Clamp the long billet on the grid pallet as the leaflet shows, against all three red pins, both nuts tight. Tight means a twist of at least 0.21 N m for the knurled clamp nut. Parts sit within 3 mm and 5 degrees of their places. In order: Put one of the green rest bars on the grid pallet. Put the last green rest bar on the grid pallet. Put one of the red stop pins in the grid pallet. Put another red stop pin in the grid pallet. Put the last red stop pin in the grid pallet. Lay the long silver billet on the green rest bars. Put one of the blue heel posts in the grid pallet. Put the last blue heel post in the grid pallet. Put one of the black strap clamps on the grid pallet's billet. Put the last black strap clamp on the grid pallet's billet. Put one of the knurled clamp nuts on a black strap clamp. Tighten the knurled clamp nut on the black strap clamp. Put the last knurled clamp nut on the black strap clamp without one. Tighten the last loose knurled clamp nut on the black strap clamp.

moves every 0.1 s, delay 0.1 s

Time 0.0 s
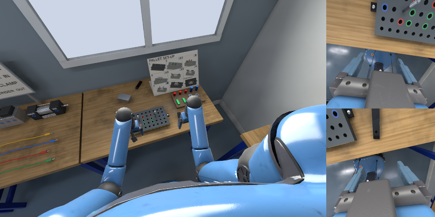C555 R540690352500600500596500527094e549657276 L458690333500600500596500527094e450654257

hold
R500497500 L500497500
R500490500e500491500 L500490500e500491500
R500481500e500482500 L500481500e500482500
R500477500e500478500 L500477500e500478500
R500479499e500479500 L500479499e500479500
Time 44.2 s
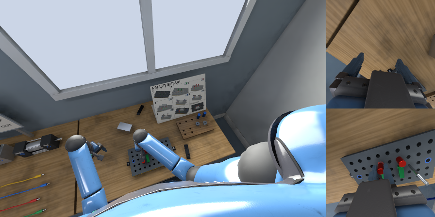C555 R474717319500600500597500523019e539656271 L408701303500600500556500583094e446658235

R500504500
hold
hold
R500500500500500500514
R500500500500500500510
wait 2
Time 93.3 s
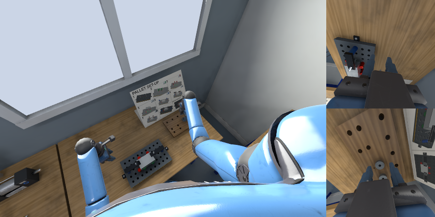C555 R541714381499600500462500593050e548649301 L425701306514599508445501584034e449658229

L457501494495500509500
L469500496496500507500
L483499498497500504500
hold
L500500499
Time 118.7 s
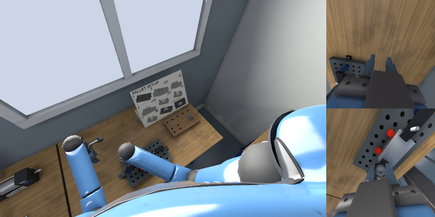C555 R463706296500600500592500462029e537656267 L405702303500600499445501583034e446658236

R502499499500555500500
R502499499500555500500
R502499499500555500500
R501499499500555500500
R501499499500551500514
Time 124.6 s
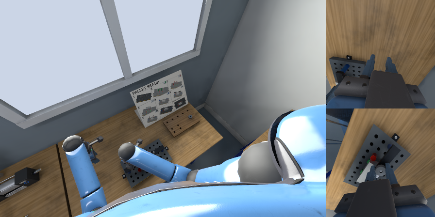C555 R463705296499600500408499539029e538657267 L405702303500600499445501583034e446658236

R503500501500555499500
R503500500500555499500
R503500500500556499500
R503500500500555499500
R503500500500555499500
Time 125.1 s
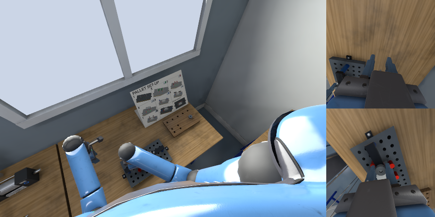C555 R463705296499600501487499599029e538657267 L405702303500600499445501583034e446658236

R503500500500556499500
R503500499499555499500
R503500499499555500500
R503500499500556500500
R503500499500556499500
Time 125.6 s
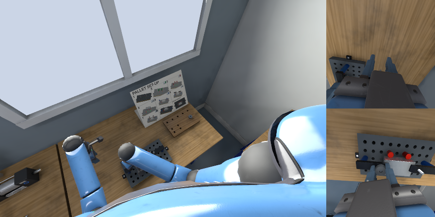C555 R463706296500600501580500560029e538657267 L405702303500600499445501583034e446658236

R503500499499555499500
R502500499499555500500
R502499499500555500500
R502499499500555500500
R502499499500555500500
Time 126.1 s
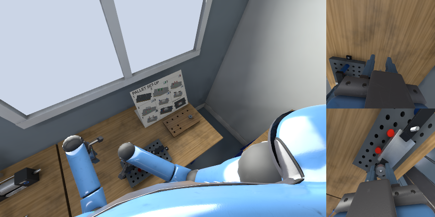C555 R463706296500600500596500472029e537656267 L405702303500600499445501583034e446658236

R502499499500555500500
R502499499500556500500
R502499499500556500500
R502499499500555500500
R501499499500551500514
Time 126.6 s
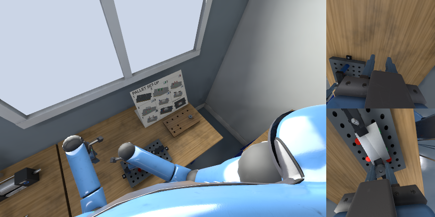C555 R464706296500600500514500401029e538656267 L405702303500600499445501583034e446658236

R501499499500532500509
R501499499500512500500
hold
hold
hold
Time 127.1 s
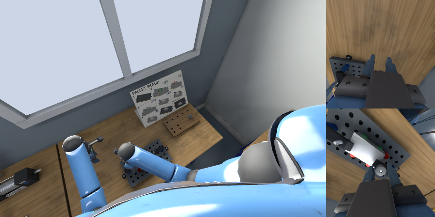C555 R463705296500600500485500401038e537657267 L405702303500600499445501583034e445658236

hold
hold
R500500500500478500500
R500500500500456500500
R501500500500448500500
R501500500500448500500
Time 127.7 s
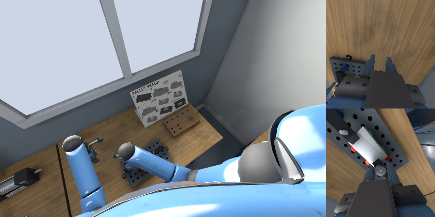C555 R464706296500600500517500402038e537657267 L405702303500600499445501583034e445658236

R500499500500448500500
R500499500500448500500
R500500500500448500500
R500500500500448500500
R500500500500448500500
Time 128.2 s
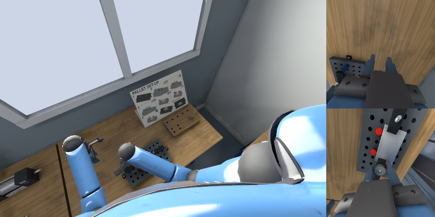C555 R464706296500600500595500470038e538657267 L405702303500600499445501583034e445658236

R500500500500448500500
R500500500500448500500
R500500500500448499500
R500500500500448499500
R500499500500448500500
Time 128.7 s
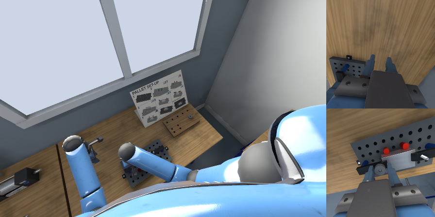C555 R463706296500600501577499564038e537657267 L405702303500600499445501583034e445658236

R500499500500448500500
R500500500500448500500
R500500500500449500500
R500500500500449500500
R500500500500448500500
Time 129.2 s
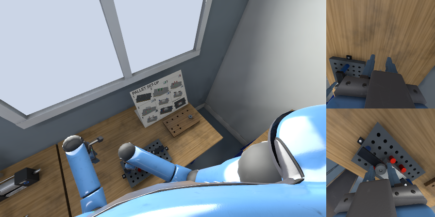C555 R463706296500600501489499599038e538657267 L405702303500600499445501583034e445658236

R500500500500448500500
R500500499500448500500
R500499499500448500500
R500499500500448500500
R500500500500448500500
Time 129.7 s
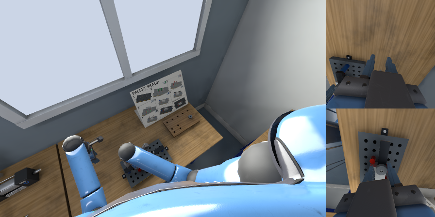C555 R463705296500600500411500545038e538657267 L405702303500600499445501583034e445658236

R501500500500448500500
R500500500500452500500
R500500500500470500500
hold
hold
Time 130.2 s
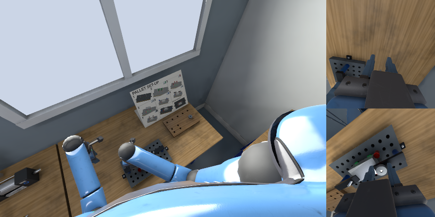C555 R463706296500600500404500471038e537657267 L405702303500600499445501583034e445658236

R500499500500500500462
hold
R500500500
hold
hold
hold
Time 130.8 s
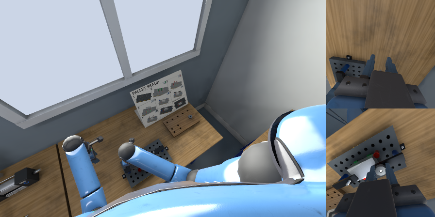C555 R463706296500600500404499471029e538657267 L405702303500600499445501583034e446658236

hold
hold
R502500500500523500500
R502500500500546500500
R502500500500554499500
R502500500500555499500
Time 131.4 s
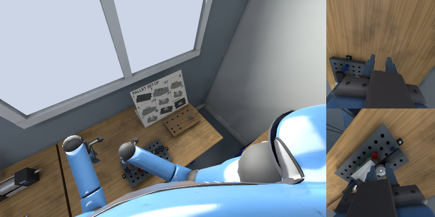C555 R463706296499600500400499504029e538657267 L405702303500600499445501583034e446658236

R502500500500555500500
R502500500500555500500
R502499500500555499500
R503499500500555499500
R503499500500555499500
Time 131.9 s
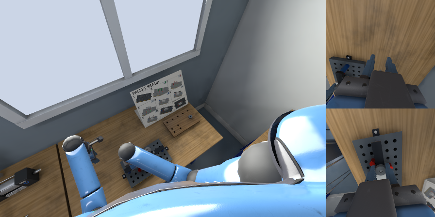C555 R463706296499600500462499592029e538657267 L405702303500600499445501583034e446658236

R503499500500555500500
R503499499500554500500
R503499499500555499500
R503499499499555499500
R503499499499555500500
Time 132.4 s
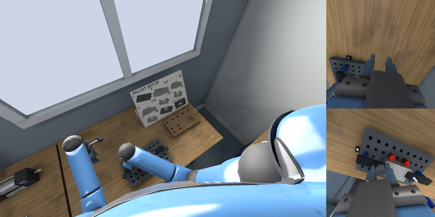C555 R463706296500600501551500586029e538657267 L405702303500600499445501583034e446658236

R503499499500555500500
R503499499500551499500
R502499499500533500500
hold
R502499501500503499500
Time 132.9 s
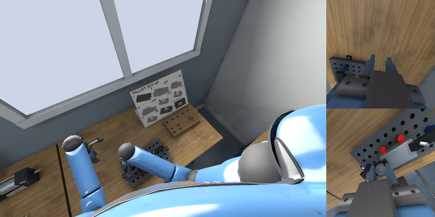C555 R463706296500600500599500516030e538657267 L405702303500600499445501583034e446658236

hold
hold
R502499501500517500500
R502499501500534500500
R502500501500540499500
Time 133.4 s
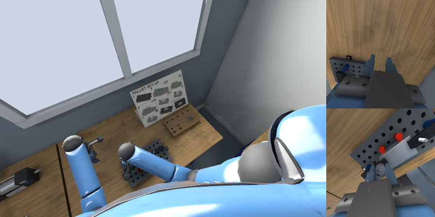C555 R463705296500600500600500496029e538657267 L405702303500600499445501583034e446658236

R502500501501541499500
R502500501500542499500
R502500500500539499500
R502500499500524500500
R502500499500509500500
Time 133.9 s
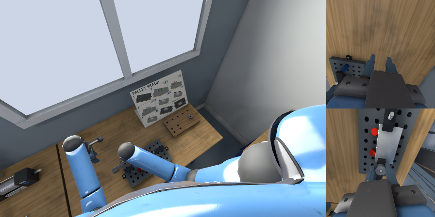C555 R463705296500600500576500435030e537656267 L405702303500600499445501583034e446658236

hold
hold
R502500499500517499500
R502500499500534499500
R501500499500540500500
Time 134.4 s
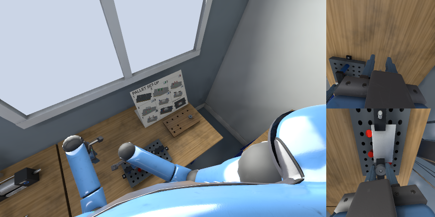C555 R464705296500600500558500418030e537656267 L405702303500600499445501583034e446658236

R501500499500541500500
R501500499500541500500
R500500499500538500500
R500499499500524500500
hold
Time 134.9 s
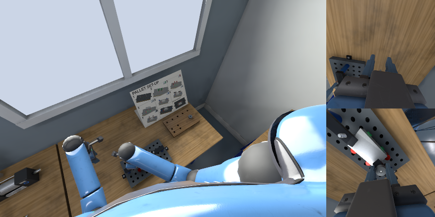C555 R464706296500600500494500400030e537657267 L405702303500600499445501583034e445658236

hold
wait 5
R500499499500500500515
R499499499500500500510
hold
hold
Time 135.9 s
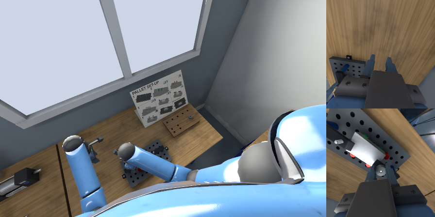C555 R464706296500600500487500401029e537657267 L405702303500600499445501583034e445658236

R500499499
hold
hold
hold
hold
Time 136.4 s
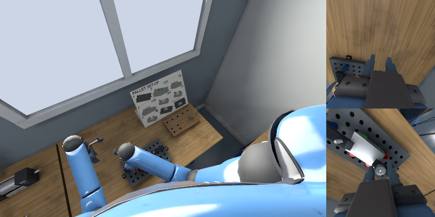C555 R463705296500600500487500401039e537656267 L405702303500600499445501583034e445658236

hold
R501500501
hold
R500500500
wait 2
R502490502500499500511
